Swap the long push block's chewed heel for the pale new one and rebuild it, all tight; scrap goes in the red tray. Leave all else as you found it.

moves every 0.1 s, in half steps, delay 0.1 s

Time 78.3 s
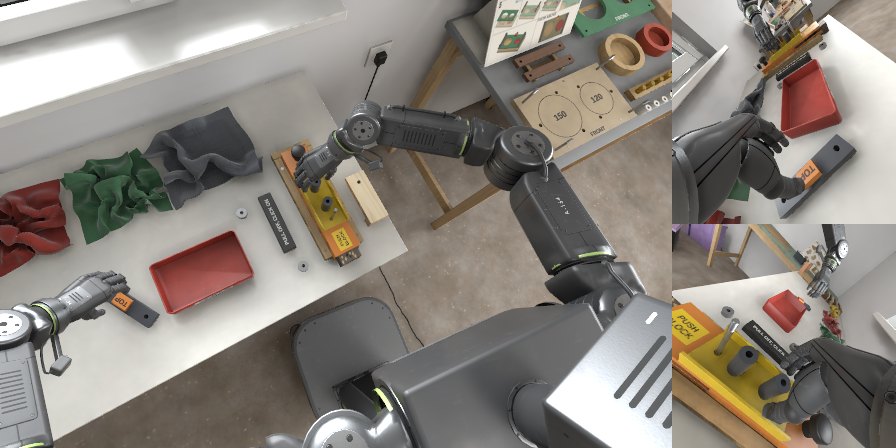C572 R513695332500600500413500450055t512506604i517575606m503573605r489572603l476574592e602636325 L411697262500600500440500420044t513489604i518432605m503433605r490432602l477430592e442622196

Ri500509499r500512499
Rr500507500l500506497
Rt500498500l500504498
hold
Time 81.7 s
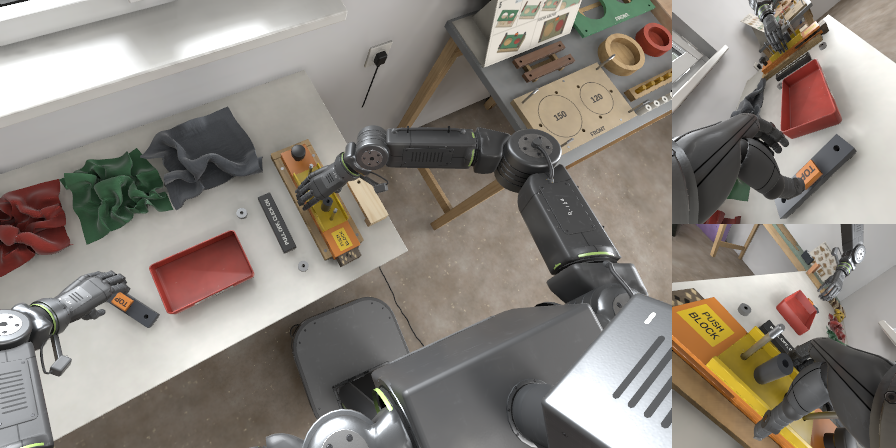C572 R517702325495600508415500448080t513493604i517585605m503586605r489587602l477586587e608638325 L411697262500600500440500420044t513489604i518432605m503433605r490432602l477430592e442623196

Rt500503500i500497500m500495500r500495500
Rt500504500i500497500m500495500r500495500
Rt500499500i500501500m500495500r500495500l500502499
Rt500501500i500501500m500499500r500495500l500503498
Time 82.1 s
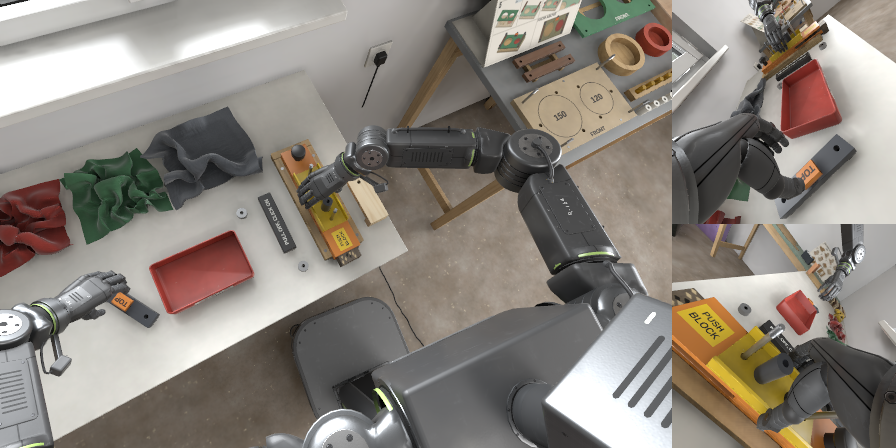C572 R517702325495600508415500448068t513499605i517580606m503579605r489580602l476583588e608638325 L411697262500600500440500420044t513489604i518432605m503433605r490432602l477430592e442623196

Rt500514501i500494501m500497500
Rt501528499i500486501m500495500l500502499
Rt501537496i500482500m500491499r500496500l500491505
R503484498t501535496r500495500l500491505
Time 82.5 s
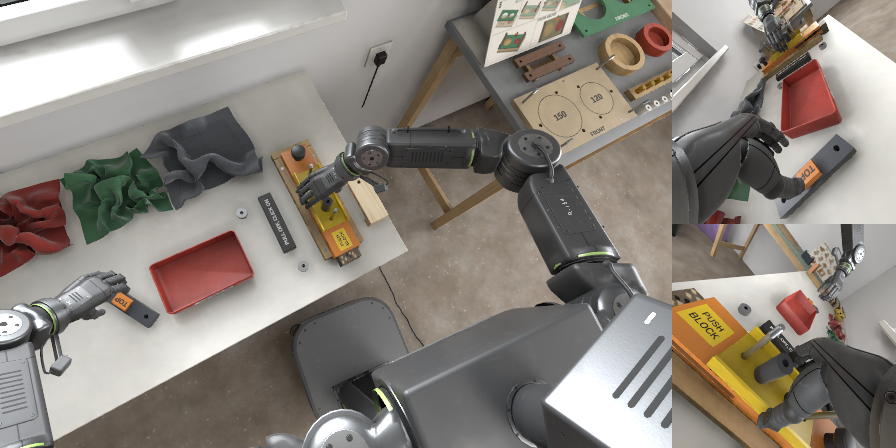C572 R517702325495600508415500448066t513501605i517579606m503578605r489577602l476586586e608638325 L411697262500600500440500420044t513489604i518432605m503433605r490432602l477430592e442623196

R503468498i500482500m500490500l500501500
R502442499r501494500l501498501
R502422499m500490499l501499500
R502412499l500499500
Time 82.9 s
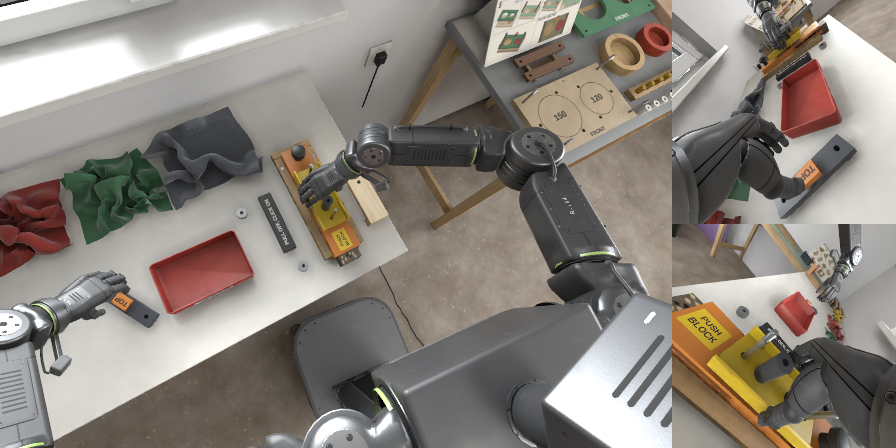C572 R517698325495600508415500448064t513501605i518578606m503578605r489577602l476581589e609636326 L411697262500600500440500420044t513489604i518432605m503433605r490432602l477430592e442623196

R503412498l500498501e504452509
R503418498l500498501e503454508
R505426504e502460506
R511446528500504500500e505476504
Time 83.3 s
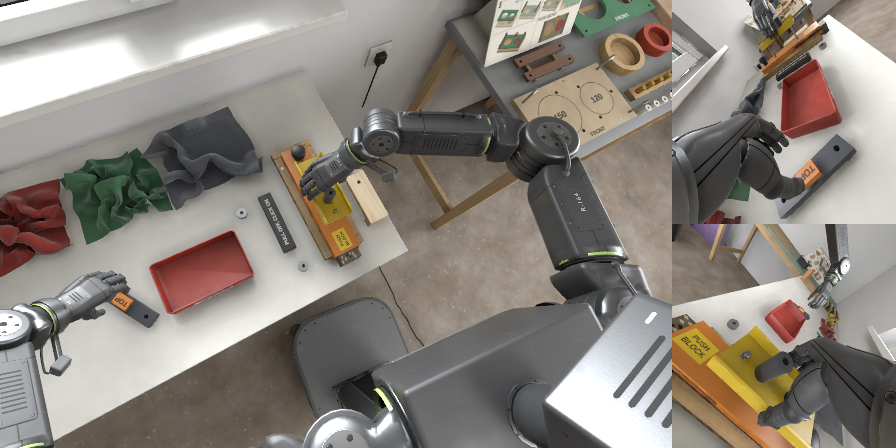C572 R517685325495600508415500448064t513501605i518578606m503578605r490577602l477576591e610629327 L411697262500600500440500420044t513489604i518432605m503433605r490432602l477430592e442622196

R521468558500506500500t500534495l500498501e507488503
R532488592500510500500e508498502
R538500616500512500500
R542508630500512500500
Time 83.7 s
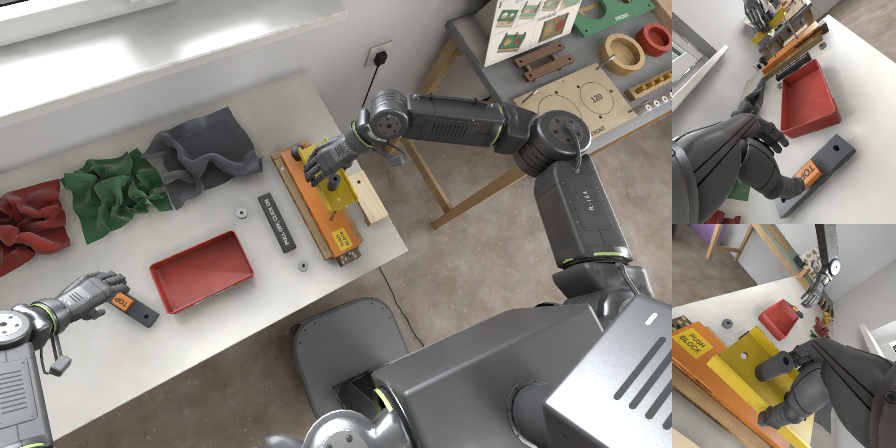C572 R519678332496600508413500450064t513501605i518578606m503578605r490577602l477574592e612626328 L411697262500600500440500420044t513489604i518432605m503433605r490432602l477430592e442622196

R546516635500514500500
R544534629500512500500
R539556618503512501500
R530582590503510501500
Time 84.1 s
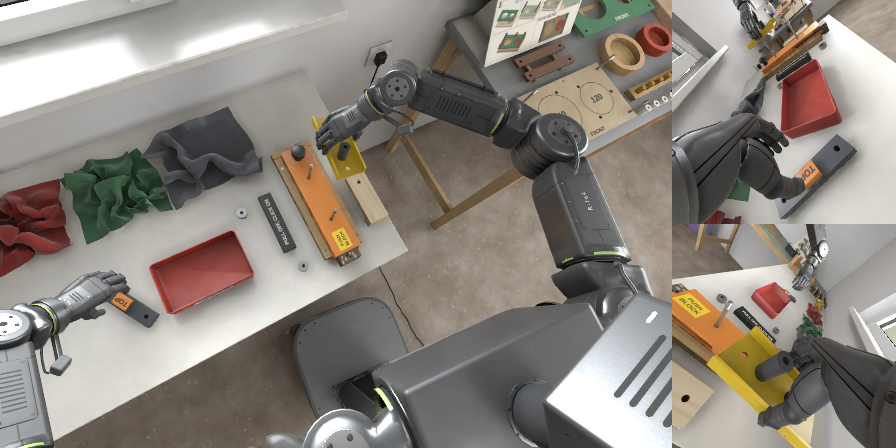C572 R525681353496600507410500456064t513501605i518578606m503578605r490577602l477574592e612629328 L411697262500600500440500420044t513489604i518432605m503433605r490432602l477430592e442622196

R523600561
R514604532
R509600513e457546483
R504594502
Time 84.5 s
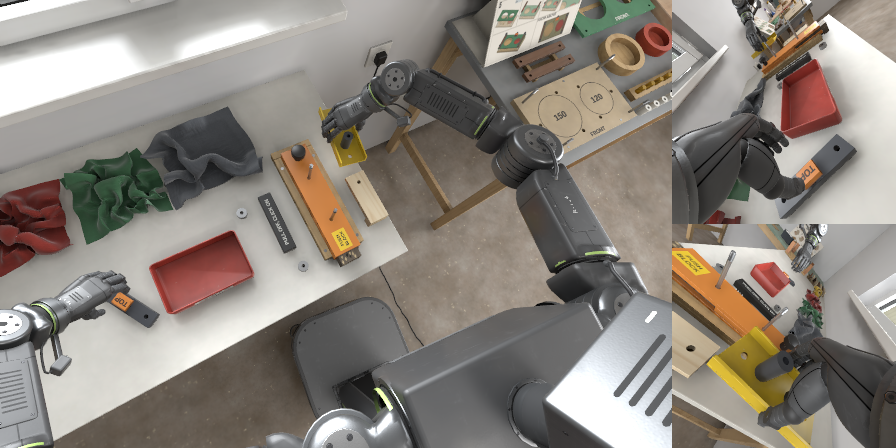C572 R529694365496600508408500460064t513501605i518578606m503578605r490577602l477574592e606637325 L411697262500600500440500420044t513489604i518432605m503433605r490432602l477430592e442622196

R504588499
R503572498
R503554498
R503532498
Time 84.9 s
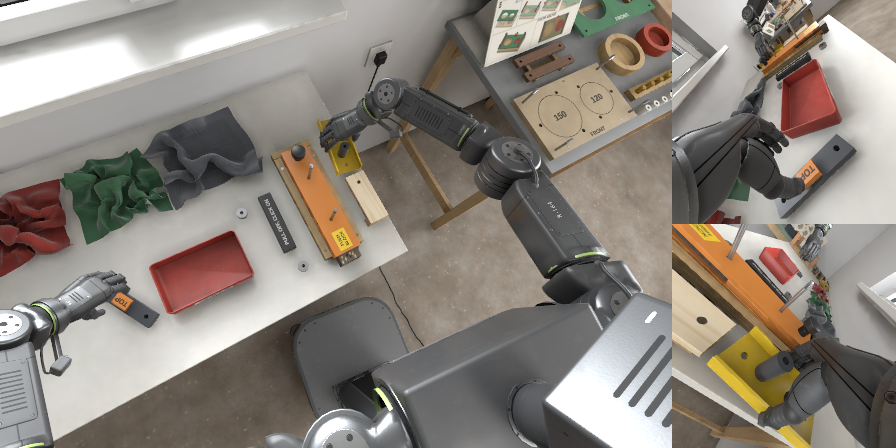C572 R529709366496600508408500460064t513501605i518578606m503578605r490577602l477574592e600643322 L411697262500600500440500420044t513489604i518432605m503433605r490432602l477430592e442622196

R502516496
hold
hold
Rt499534496m501490500r500494500
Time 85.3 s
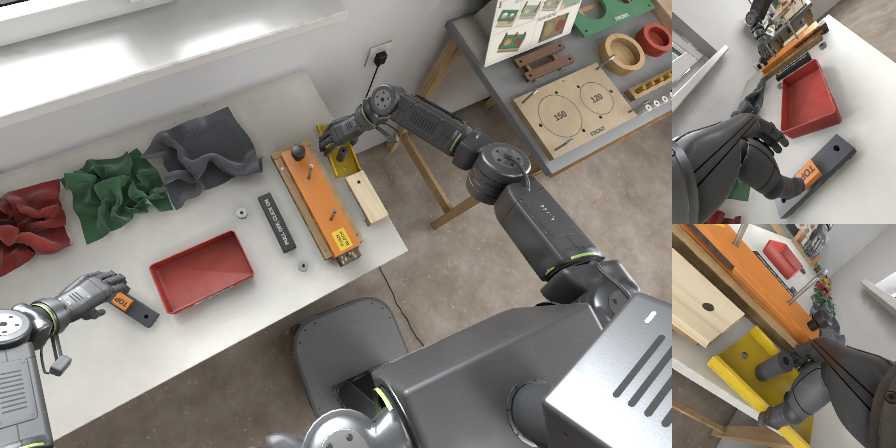C572 R529713366496600508408500460064t513501605i518578606m503578605r490577602l477574592e597646321 L411697262500600500440500420044t513489604i518432605m503433605r490432602l477430592e442622196

hold
hold
hold
hold
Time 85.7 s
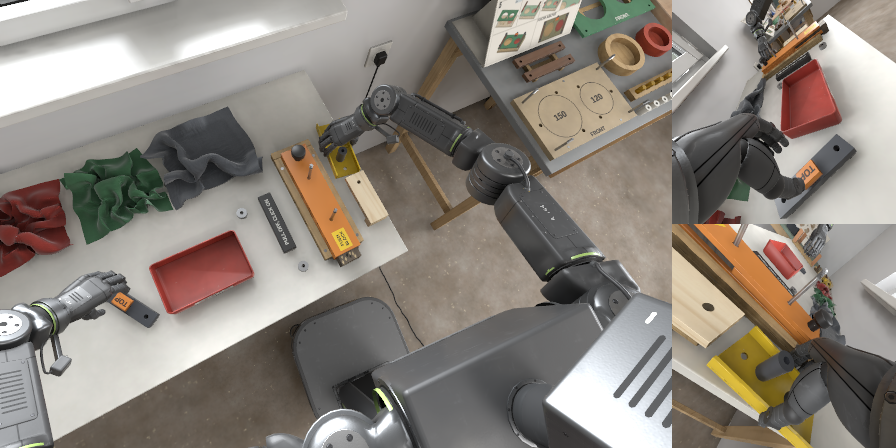C572 R529713366496600508408500460064t512501605i518578606m504578605r490577602l477574592e597646321 L411697262500600500440500420044t513489604i518432605m503433605r490432602l477430592e442622196

hold
hold
Rt500518500i500491501m500495500r500497500 L516496513
Rt501500500i500500501m500499500r500499500 L531494532
Rt500499500i500501500m500501500r500501500l500501500 L552490557500502500500
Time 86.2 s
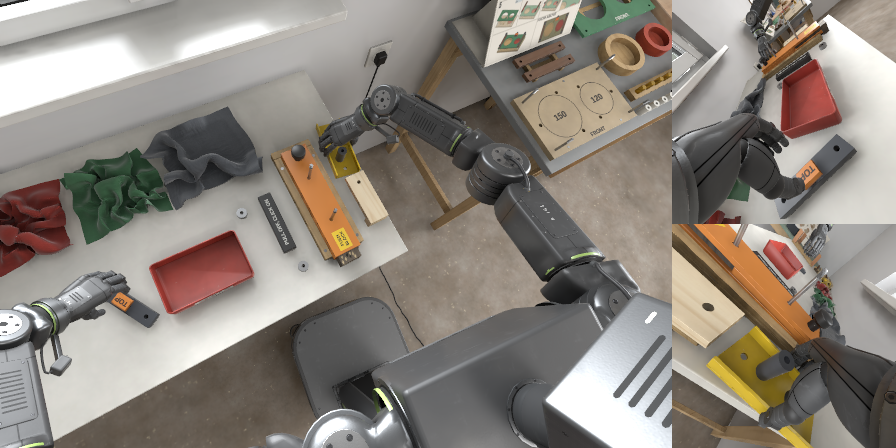C572 R529713366496600508408500460065t512501605i518578606m504578606r490578602l477574592e597646321 L411697262500600500440500420044t513489604i518432605m503433605r490432602l477430592e442622196

R503496498t500499500i500501500m500502500r500502500l500502499 L569488576
R503482498t499499500i500502500m500503500r500503500l500503499 L585486593502504499500
R503462498t500499500i500503500m500503500r500503500l500503499 L592486600502504499500e491498544
R503436498t500493499i500507499m500509500r500510500l500509497 L595484605502504499500e494500552
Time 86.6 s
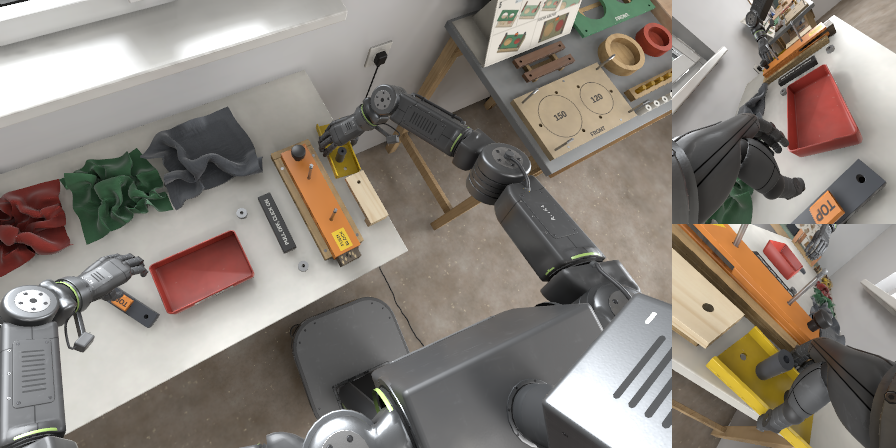C572 R529713366496600508408500460070t512498604i518581606m504580606r489580602l477574592e598645321 L420696273500600499440499420044t513489604i518432605m503433605r490432602l477430592e441623199

R504418492t500492499i500506499l499512495 L596484607500504500500e492500565
R515414471503498501500i500505499 L598484605500506500500
R526424445507496503500r500502500 L598484605
R543446412511494505500l500504498e624464514 L598484605503506501500
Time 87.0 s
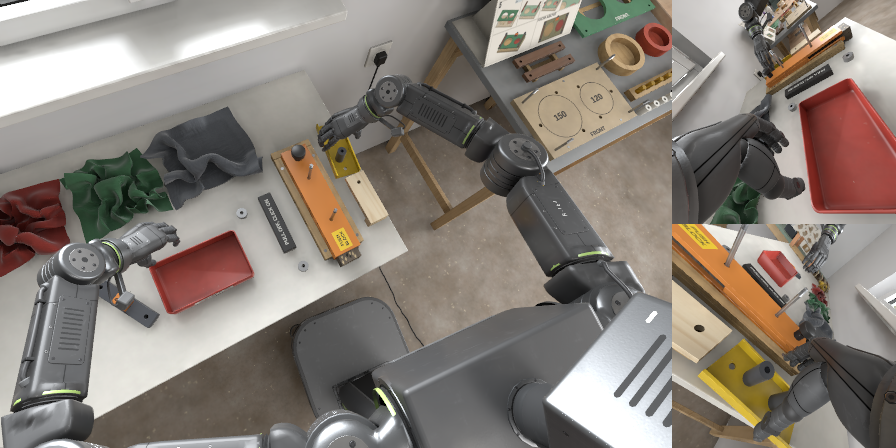C572 R529702365497600509408501460081t512490603i518588605m504589606r489589602l477584588e604640324 L435694289500600499438499422044t513489604i518432605m503433605r490432602l477430592e440623207

R554470386513492508500e632470504 L599484607
R561486367514492510500 L596484607503504501500
R562494358514490510500 L596484607500504500500
R559496356514490510500 L596486607500504500500e520498607
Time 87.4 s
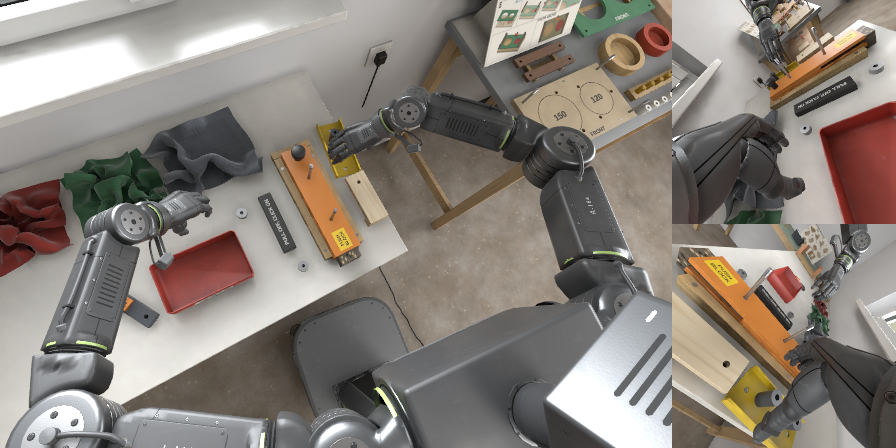C572 R536695351493598517410501457081t512489603i518589604m504589606r489590602l477588586e625635326 L450692306500600500436500423044t513489604i518432605m503433605r490432602l477430592e440624220

R553496355514490510500 L596486607500504500500e526496609
R540498354515492509500 L596486607503506501500e533496612
R526498351517494511500 L596486607e540498612
R507500350517496511500 L598488605503504501500
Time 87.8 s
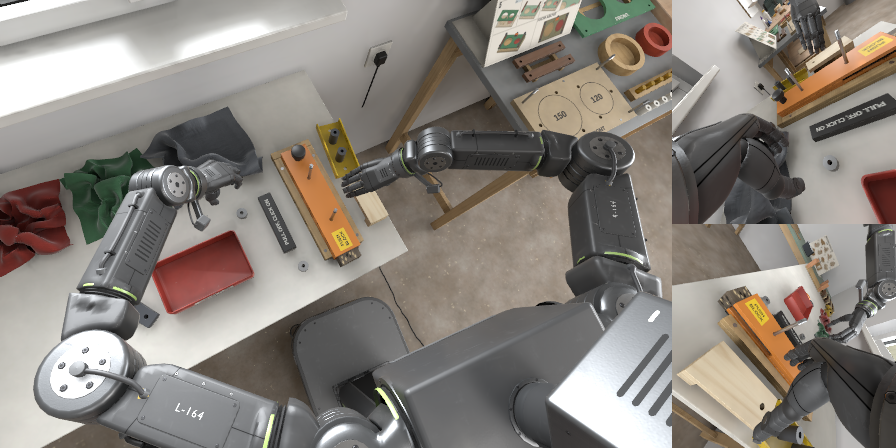C572 R544695330488596525412501453081t512489603i518589604m504589606r489590602l477588586e640632323 L464690323500600499434500425044t513489604i518432605m503433605r490432602l477430592e444623237

R492504357514498510500 L600490604
R488522391511498510500 L601496603500502500500
R490540427 L600500602500502500500
R495548463 L598504594e579510599
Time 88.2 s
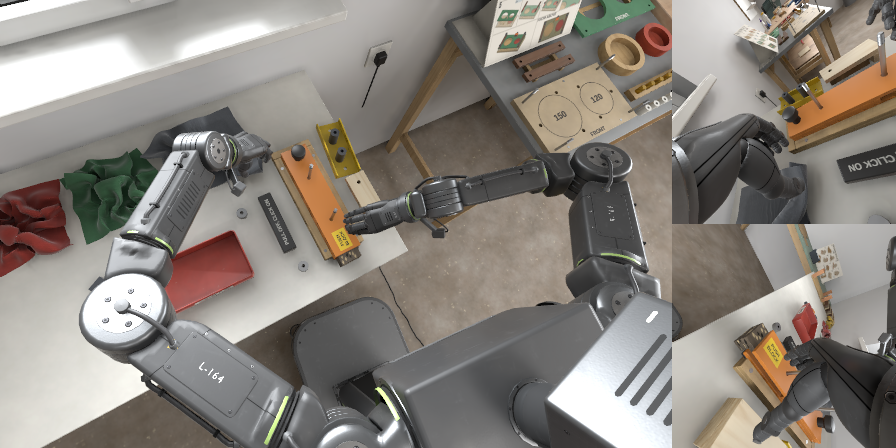C572 R544696308483593533412501452081t512489603i518589604m504589606r489590602l477588586e642638320 L479688339500600500432500426044t513489604i518432605m503433605r490432602l477430592e452624253

R498544482501500502500 L589506585
R500536493 L572506565
R501528494 L552504547503500501500
R501518497 L532502527
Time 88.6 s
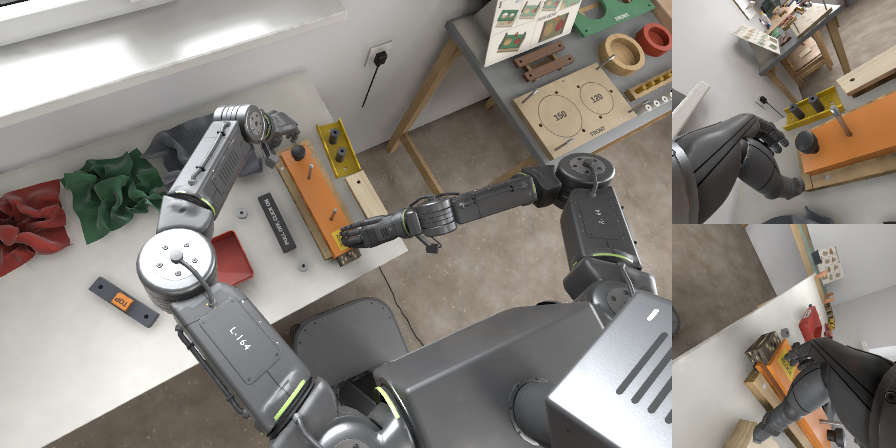C572 R543703304481592534412500452081t512489603i518589604m504589606r489590602l477588586e641645319 L494689354500600499432499427044t513489604i518432605m503433605r490432602l477430592e464625268

L516502513
hold
Ri503498501
hold
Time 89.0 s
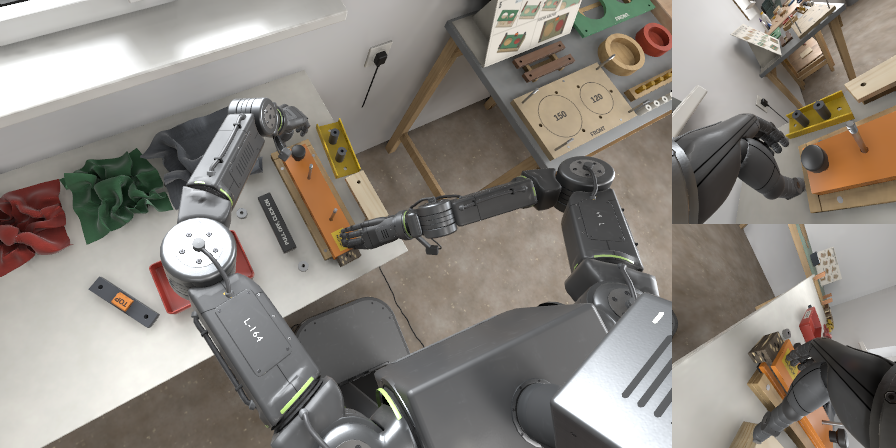C572 R543704304479592534413498451081t512489603i515591603m503589605r489590602l477588586e641645318 L498690357500600500432500427044t513489604i518432605m503433605r490432602l477430592e468626271

Ri504497501
Rm501501500
hold
Ri505496502
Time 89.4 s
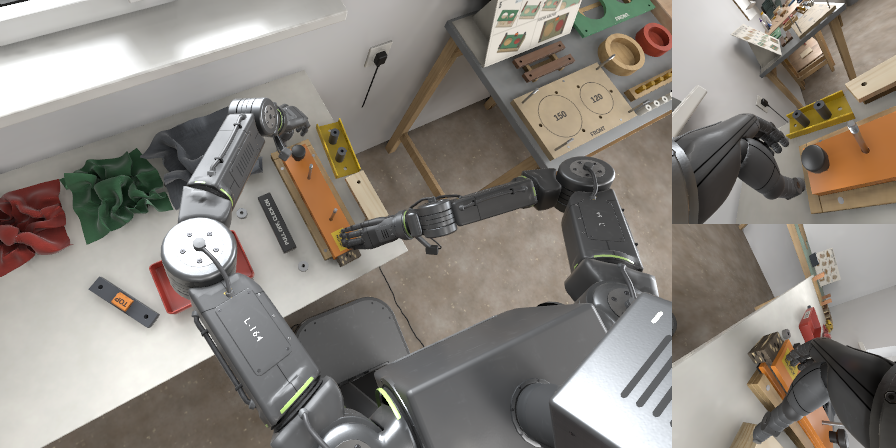C572 R543704304479592533413497451081t512489603i515591603m503589605r489590602l477588586e642645318 L498690357500600500432500427044t513489604i518432605m503433605r490432602l477430592e468627271

hold
Ri506495502
R499510498 L495500496
Ri506495502
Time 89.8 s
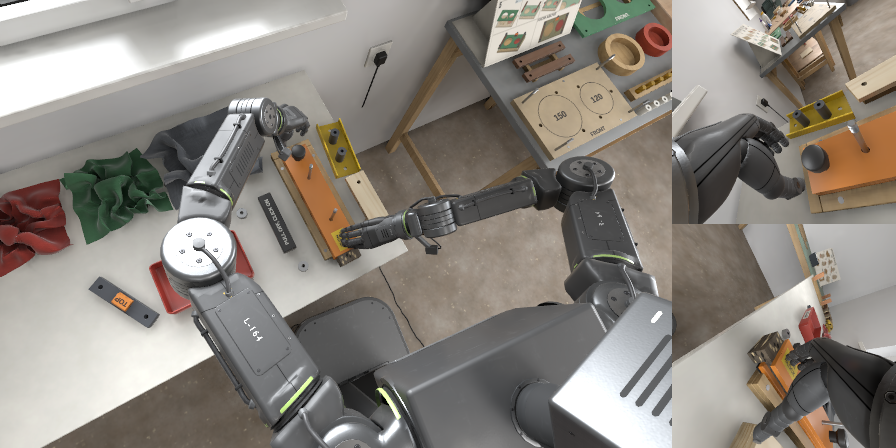C572 R543704304479592533413497451081t512489603i516590604m504590605r489590602l477588586e642645318 L498690357500600500432500427044t513489604i518432605m503433605r490432602l477430592e468627271

Ri507495502
Ri507494502
Rm499499500
Ri508494502
hold
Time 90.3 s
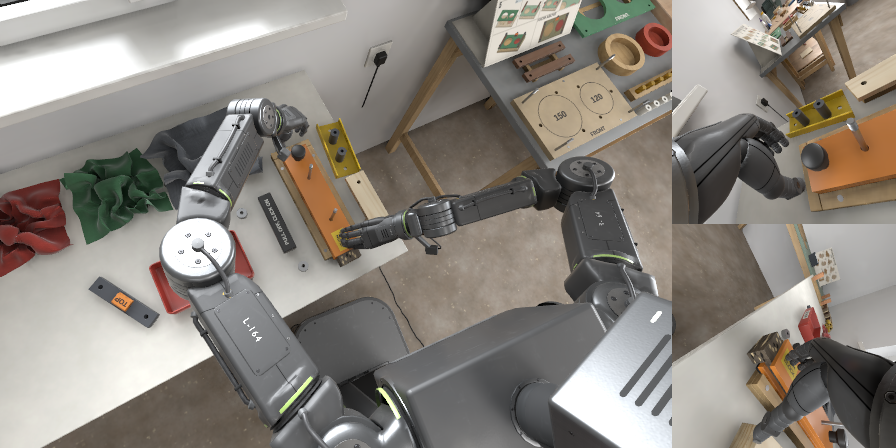C572 R543704304479592533413497452081t512489603i516590604m503590605r489590602l477588586e642645318 L497690357500600500432500427044t513489604i518432605m503433605r490432602l477430592e467627271

L499500498t500496500i500504500m500504500r500504500l500503500
Ri508493502 L498506497t500495500i500505500m500505500r500505500l500504500
Ri508492502 L499514496t500495500i500505500m500505500r500505500
Ri508491502 L499522496t500496500i500505500m500504500r500504500l500504500
Ri508490503 L501526497t500496500l500504500
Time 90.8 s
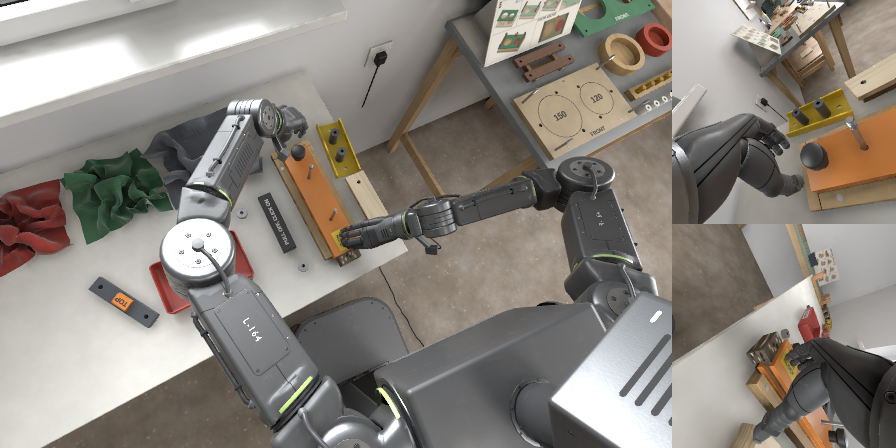C572 R543704304479592533412497452081t512489603i517590604m503590605r489590602l477588586e642646318 L497691357500600500432500427035t513485604i518437605m503437605r490437602l477434592e467627271

Ri508489503 L499526498t500496500
Ri507488503 L499522498t500501500l500499500
Ri507487503 L499516498t500499500i500501500m500501500l500501500
Ri507486503 L509512496i500500501
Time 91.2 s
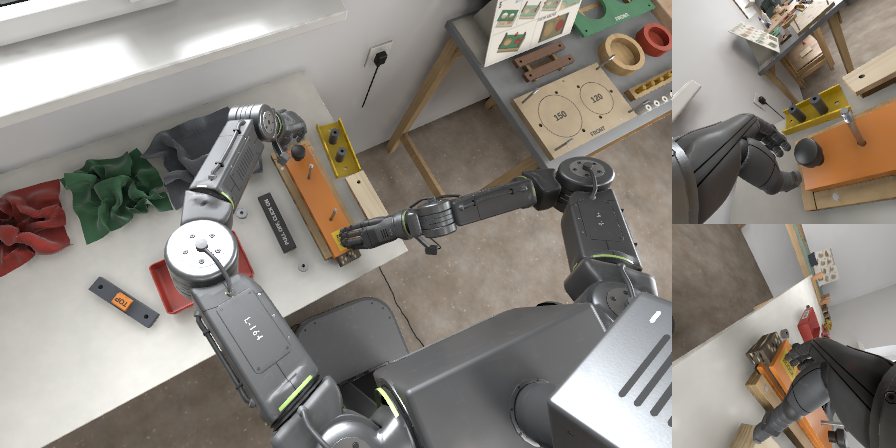C572 R543704304478592533412497452081t512489603i517589604m503590605r489590602l477588586e642646318 L497695357500600500432500427029t513481604i518440605m503440605r490440602l477437592e468630271

L539506491t500499500i500499500
L567502478i500499500e499480503
L579498448i500500499e481464493
L567500423e465454475
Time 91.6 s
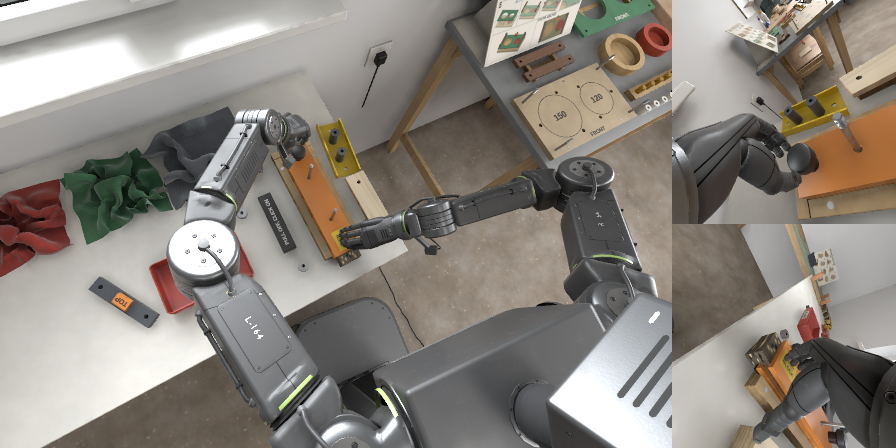C572 R542704303478592533412497452081t512489603i517588604m503590605r489590602l477588586e642646318 L501696356500600500432500427030t510483604i518440605m503441605r490440602l477438592e469630272

Ri507487503 L525498426t509492500
L475498459t507492499
L428498514t502498500
L412500555t500500501
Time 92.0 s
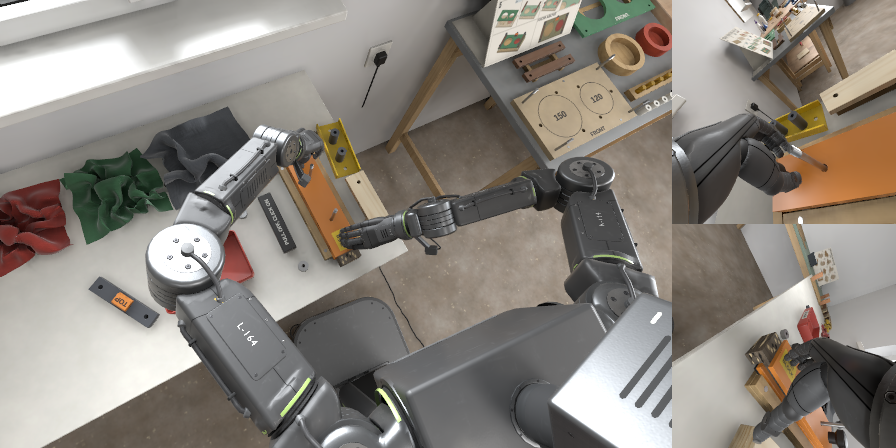C572 R543704303478592533412497452081t512489603i517588604m503590605r489590602l477588586e642646318 L507696347499600501432500427028t513481604i518440605m503441605r490438603l477438592e463624268

L426502577m500501500
L464504569t499500500i500502500r499506499
L523504531i499508500m500504499r500502500e538504532
L569500485
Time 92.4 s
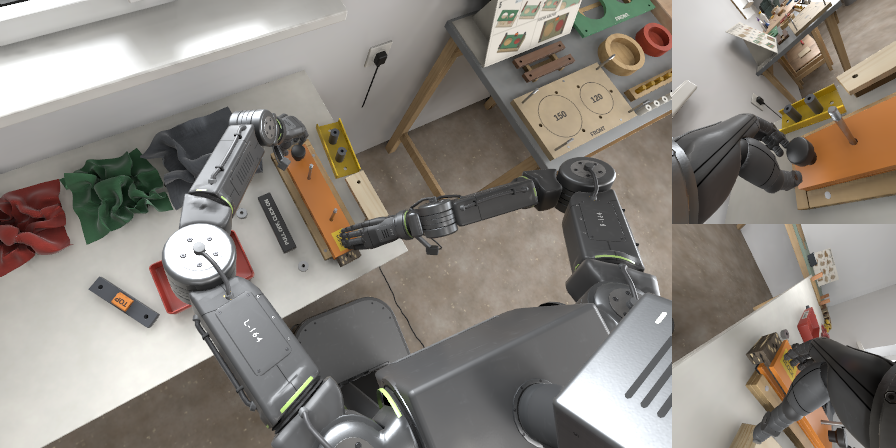C572 R543703303478592533412496452081t512489603i519588604m503590605r489590602l477588586e642645318 L497696356500600500431500427029t513481605i518438605m503440606r490440602l477438592e468631271

L585498440i500501500m500500499
L569498416t502499500i500499500m500499500
Ri505488502 L528498422t509492500
L475498459t506492500
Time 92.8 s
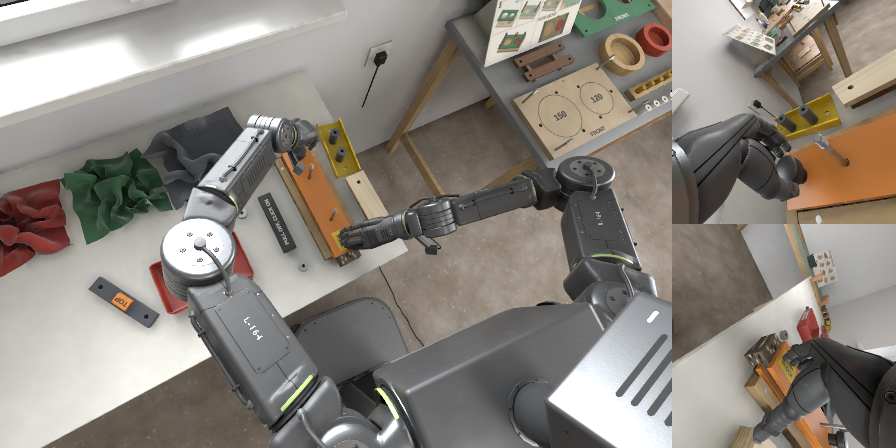C572 R542703303478592532413496451081t512489603i519586605m503590605r489590602l477588586e642645318 L506696351499600501432500427034t508487605i518441605m503441605r490440602l477438592e466626270

Ri504489502 L428500514t502498500e492518488
L410502557t500501500
L426502577t499501500m500501500r499506499
L464504569m499508499r499506499
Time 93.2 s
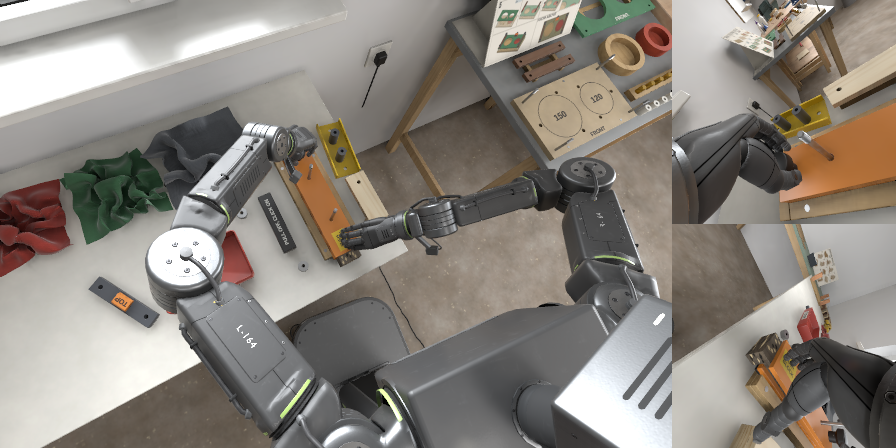C572 R543704303478592533412496452081t512489603i518588604m503590605r489590602l477588586e642645318 L502696350500600501431500427033t513480605i518438606m504432606r490436603l477438592e464626268

L524504530i498508499m500504499r500501499
Ri504487503 L569500485m500501500
L586498438i500501500r500499500e472458483
L569498416e459450474
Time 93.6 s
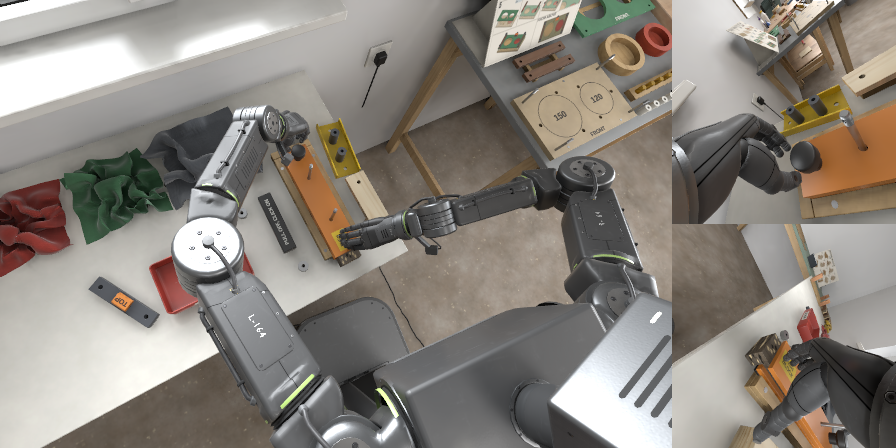C572 R543703303478592532413496451081t512489603i518587605m503590605r489590602l477588586e642645318 L501696357500600500432500427029t510482605i517441605m503440605r490440602l477438592e470629272

L526498423t509492500
L475500459t506492500
L428500514t502498500
L410500557r500503500
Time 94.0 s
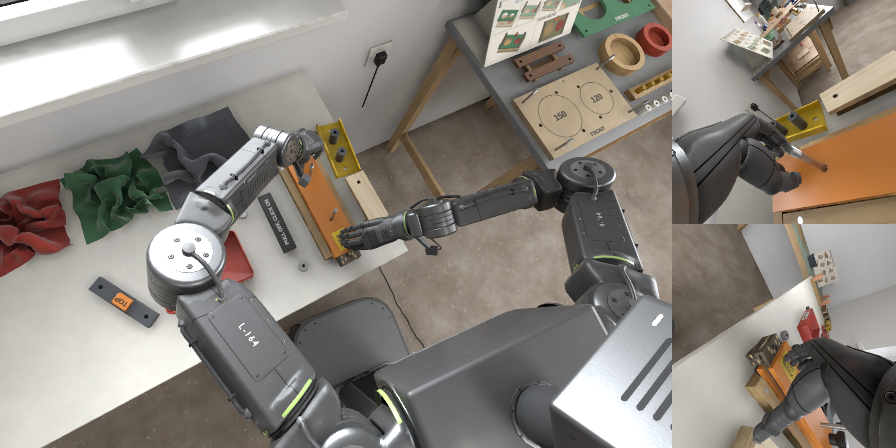C572 R543703303478592533413496451081t512489603i518587605m503590605r489590602l477588586e642645318 L507696347499600501432500427028t513481605i518441605m503440605r489437602l477438592e463623268

L426502577t499501500r499506499
L464504569r500506499
L523504531i498508499m500504499r500502500e538506528
L569500485e507478510
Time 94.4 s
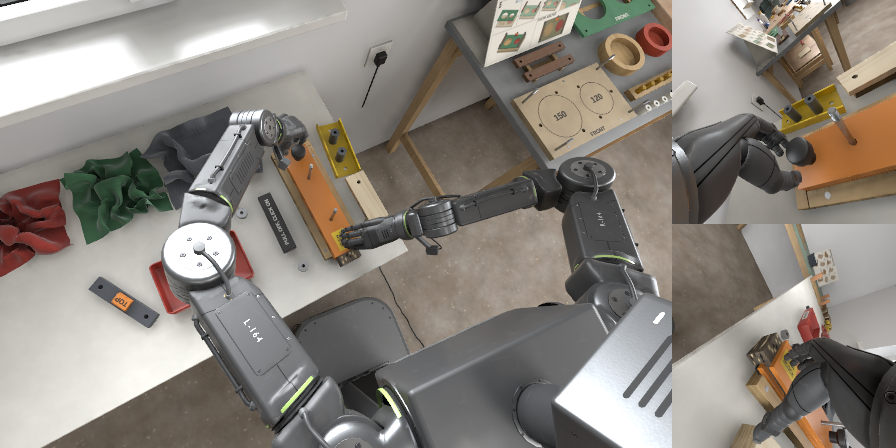C572 R543704303478592533413496452081t512489603i518588604m503590605r489590602l477588586e642645318 L497696356500600500431500427029t513481605i518438606m503439606r489440602l477438592e468630271

L585498440i500501500r500499500e473454484
L569500416i500499500
Ri504489503 L526500423t509492500
L475500459t507492499
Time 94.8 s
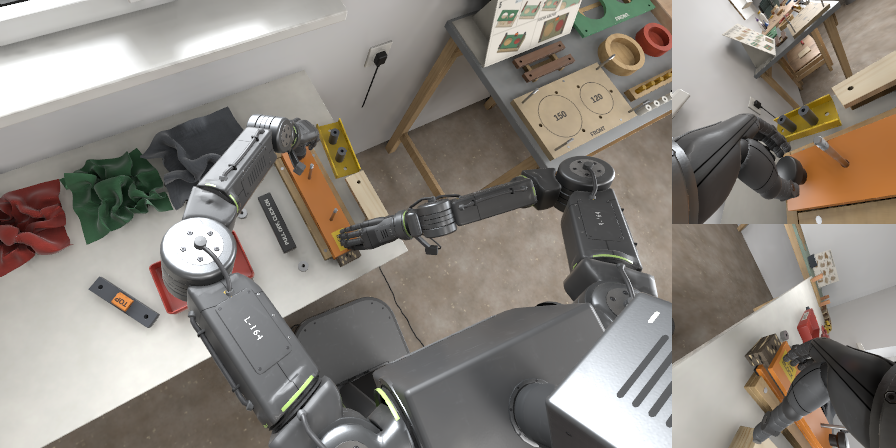C572 R543703303478592532413496451081t512489603i518586605m503590605r489590602l477588586e642645318 L507696351499600501432500427034t508487605i517441605m504441605r489440602l477438592e466625270

Ri504489502 L428500514t502498500
L410500557r500503500
L425502578t499501500r499506499
L462504570i500502500m499508499r500507499
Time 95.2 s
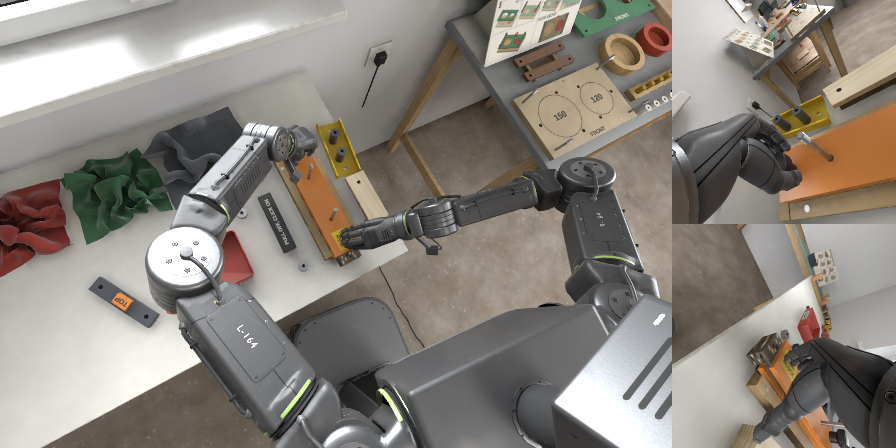C572 R543704303478592533413497452081t512489603i517588604m503590605r489590602l477588586e642646318 L502695350500600501431500428032t514481604i517439605m505433607r490435603l477438592e464626268

L523504531i499508499m499504499r500502500e538504528
L569500485i500503500m500501500e507476510
L587498440r500499500e475454488
L569498416e459448470
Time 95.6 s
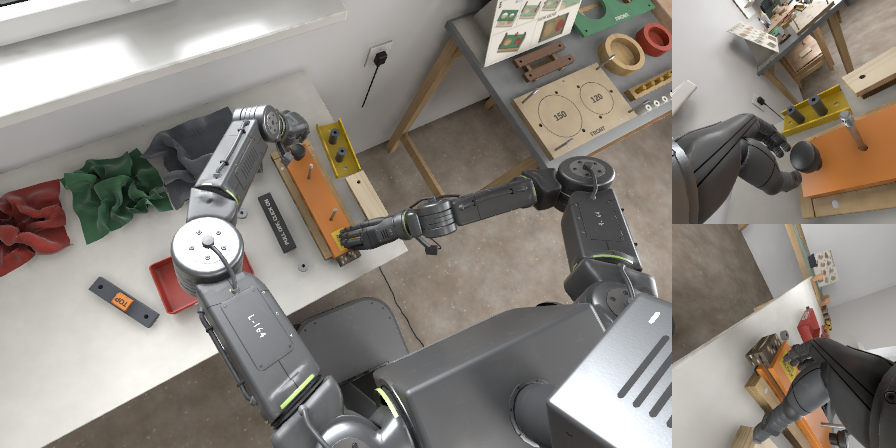C572 R543703303478592532413496451081t512489603i518587605m503590605r489590602l477588586e642645318 L501696357500600500432500427029t511482604i517441605m503441605r489441602l477438592e470629272

L526500423t508492500e457468468
L475500459t506492500e467494471
Ri504489503 L428500514t502498500e491526489
L410500557t500500501
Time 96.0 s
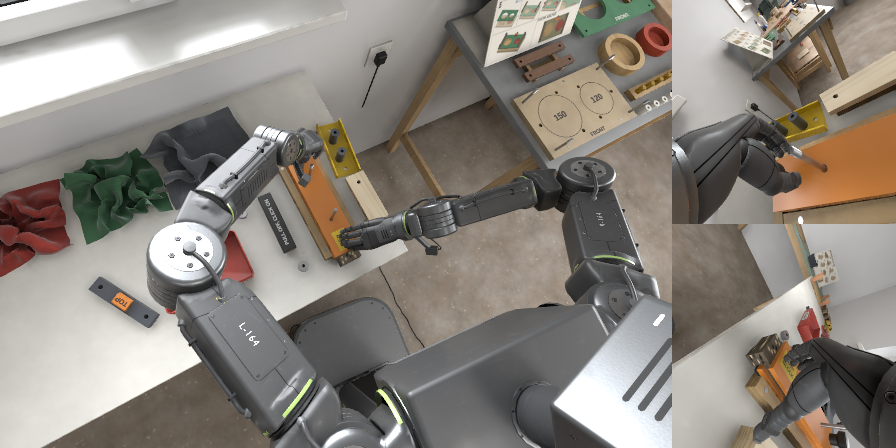C572 R543704303478592533413496451081t512489603i517587604m503590605r489590602l477588586e642645318 L507696347500600501432500427028t513481604i517441605m504441605r489437602l477438592e464623268

L426502577t499501500r499506499
L464504569r500506499
L521504529i499508499r500502500
L569500485
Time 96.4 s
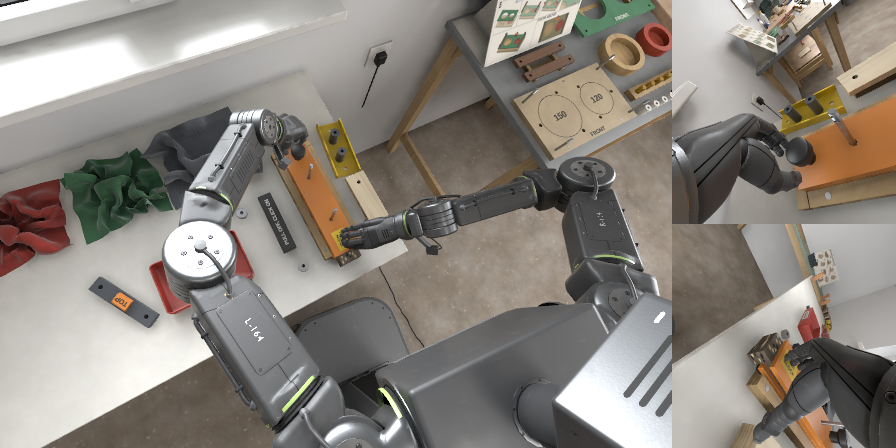C572 R543704303478592533413497451081t512489603i517588605m503589605r489590602l477588586e642645318 L497696356500600500431500427029t513481604i518438606m504440606r489439602l477438592e468629271

L586498441i500500499e475458488
L570498418i500499500r500499500e461446473
Ri504489502 L532498429t509491500
L481498467t506492500
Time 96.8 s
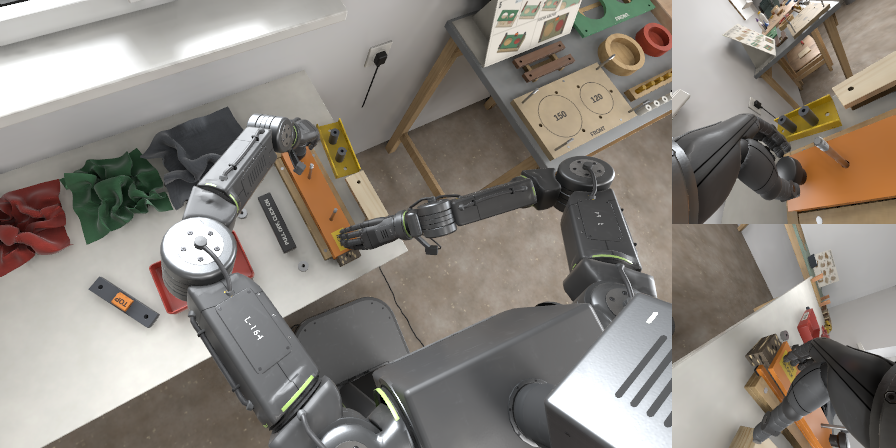C572 R543703303478592532413496451081t512489603i517586605m503590605r489590602l477588586e642645318 L507696351499600501432500427034t508488605i518441605m504441605r489440602l477438592e467625271

L433500522t501498500
L413502560r500501500
L424502574
L456502557
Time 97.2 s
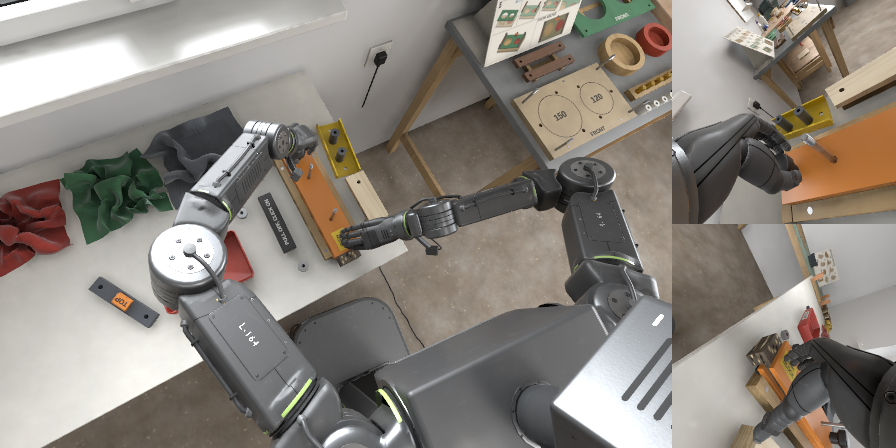C572 R543704303478592533413497452081t512489603i517588604m503589605r489590602l477588586e642645318 L502695351500600500431500427030t513480604i518440605m504436606r489438602l477438592e465626269

L513502516i499505499e521502517
L558498472i500502500e492474498
L581498435e470452479
L578500418e466452477
